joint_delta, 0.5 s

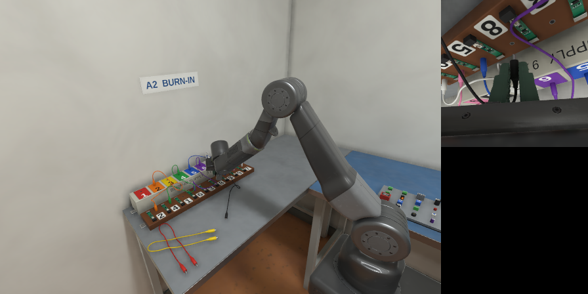R joints -14 46 86 -56 28 91, 725 35 892, 56 -27 -79, 51 86 7, 10. Torso joints 390. Base. Camera 4 563 1406, 72 -57 -39, -64 -76 -7

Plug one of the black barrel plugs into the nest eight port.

R517542510277499667490 B500500500
